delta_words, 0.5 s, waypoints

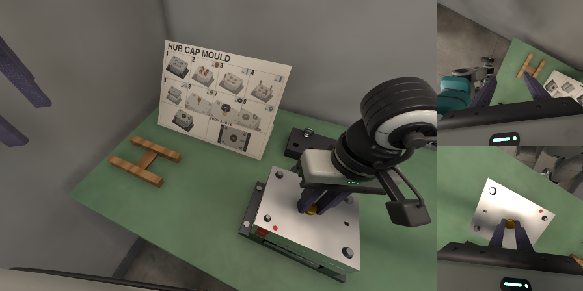R 197 394 155, 0 100 0, -100 1 9, 26. L -297 197 220, 0 100 0, -17 0 99, 77. Base. Head 7 50. Camera 527, 0 77 64, 100 0 0

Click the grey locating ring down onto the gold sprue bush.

R up 4 tipaway 0 open 16 L right 0 B500500500 E499500
